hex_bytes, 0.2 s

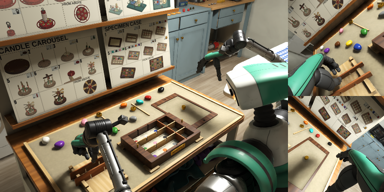R 316 524 1112, -2 100 1, -72 -2 69, 96, tips 15 -12 123, 21 106 124, 4 106 125, -13 107 122, -28 104 102. L -181 645 675, 1 100 0, 65 -1 -76, 12, tips 15 -33 124, 24 -60 125, 6 -60 125, -10 -40 66, -22 -39 60. Base. Camera 709, 0 50 87, 100 -1 0

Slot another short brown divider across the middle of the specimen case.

800800800800800800000800800800800800800800800800800800800800800800803801840800800800DF4800800800800800800800800800800800800800800800800800800
